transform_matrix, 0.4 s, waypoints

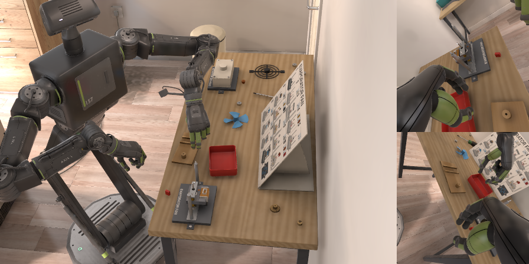R 341 -104 971, 0 0 -100, 37 93 0, 20, tips 15 29 125, 24 65 125, 6 64 125, -10 40 66, -21 39 60. L 446 112 978, 0 0 -100, -74 67 0, 32, tips 15 -23 124, 24 -71 125, 7 -71 125, -10 -40 66, -22 -39 59. Base. Camera 1368 -888 2193, -51 56 -65, 78 62 -7
right matrix: -0.929 0.370 -0.002 0.341 0.370 0.929 0.000 -0.104 0.002 0.000 -1.000 0.971; gripper: 0.020; thumb: 0.015 0.029 0.125; index: 0.024 0.065 0.125; middle: 0.006 0.064 0.125; ring: -0.010 0.040 0.066; little: -0.021 0.039 0.060
left matrix: -0.672 -0.740 0.001 0.446 -0.740 0.672 -0.002 0.112 0.001 -0.002 -1.000 0.978; gripper: 0.032; thumb: 0.015 -0.023 0.124; index: 0.024 -0.071 0.125; middle: 0.007 -0.071 0.125; ring: -0.010 -0.040 0.066; little: -0.022 -0.039 0.059
base: 0.000 0.000 0.000

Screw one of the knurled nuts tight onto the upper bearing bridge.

right matrix: -0.929 0.369 -0.002 0.341 0.369 0.929 -0.001 -0.104 0.001 -0.001 -1.000 0.971; gripper: 0.021; thumb: 0.015 0.030 0.125; index: 0.024 0.066 0.125; middle: 0.006 0.065 0.125; ring: -0.010 0.041 0.066; little: -0.021 0.040 0.060
left matrix: -0.918 -0.396 -0.003 0.385 -0.396 0.918 -0.001 0.108 0.004 0.001 -1.000 0.908; gripper: 0.033; thumb: 0.015 -0.024 0.124; little: -0.021 -0.039 0.060
